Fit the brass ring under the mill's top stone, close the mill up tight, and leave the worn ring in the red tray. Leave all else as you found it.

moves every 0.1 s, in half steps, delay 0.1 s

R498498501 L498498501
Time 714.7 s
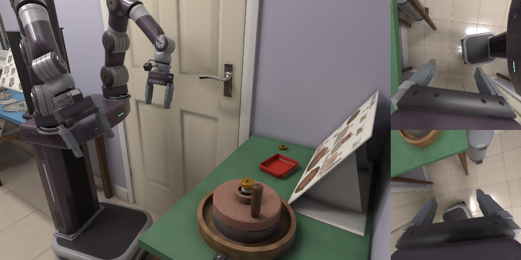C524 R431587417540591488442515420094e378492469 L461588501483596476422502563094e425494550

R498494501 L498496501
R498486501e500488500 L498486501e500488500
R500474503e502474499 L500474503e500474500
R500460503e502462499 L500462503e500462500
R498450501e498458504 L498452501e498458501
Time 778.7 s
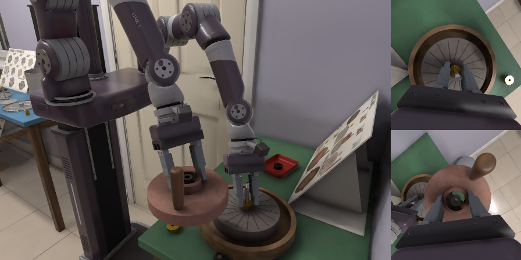C524 R496583365521592466415500447056e448475408 L530616386506591459401500484029e503508447

L498502504500500500519
hold
hold
R498488504 L498496504
hold
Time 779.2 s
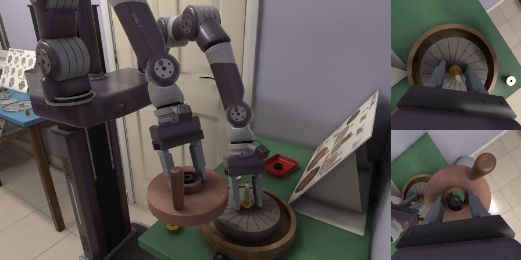C524 R496583365521592466415500447056e448475408 L530617386506591459401500484048e503510447

hold
L498492504
L498476504
L498456504
L498434504
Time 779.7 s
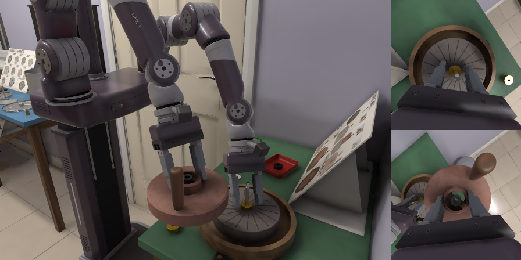C524 R496583365521592466415500447056e448475408 L530614386506591459401500484048e502508447

L499418506
L498408507
L498412514500500500506
L500446543500496500500
R500488507 L503482573500490500500
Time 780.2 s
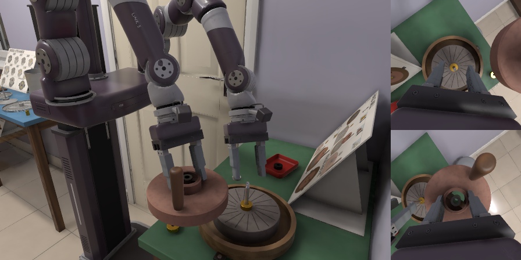C524 R496583365521592466415500447056e448475408 L530593388507591459401500484054e499493452

R514488515497496500500 L500516590500488500500
R528486524497492500500 L501538594500488500500
R550486537499488498500 L501550602500488500500
R568486547499484498500 L501552604500488500500
R577486552499480498500 L499552606500488500500
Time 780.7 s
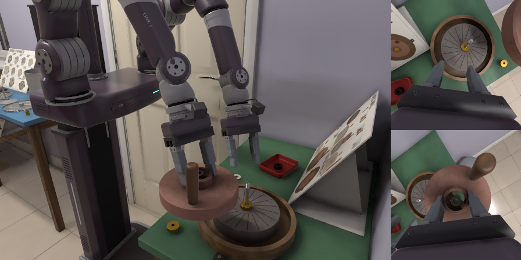C524 R504583370523592468419500442056e451475409 L532600410512590459404500473054e502487461

R579486555499478498500 L497554605501486502500
R579486555499478498500 L496552601503488500500
R578486554498478497500 L495550594502488499500e502536546
R572490549498480497500 L495548566e506536531
R560498543499484498500 L495544536500496500500
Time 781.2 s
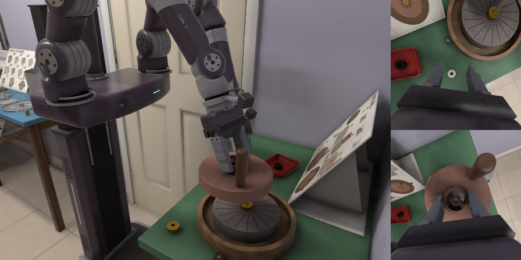C524 R525583383528592472431499427056e463478413 L533613434516590460407500462054e502496475

R538510527500490497500 L495526514
R516518511 L496508505
R498512504
R495496504
hold
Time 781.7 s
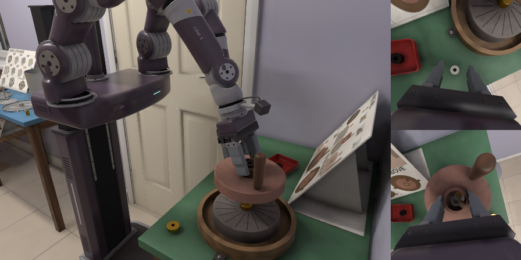C524 R532589388531592475436500423056e469484415 L533618437516590460408500462054e503502477

hold
hold
hold
R496488501 L496498501
R494488499 L496498498
hold
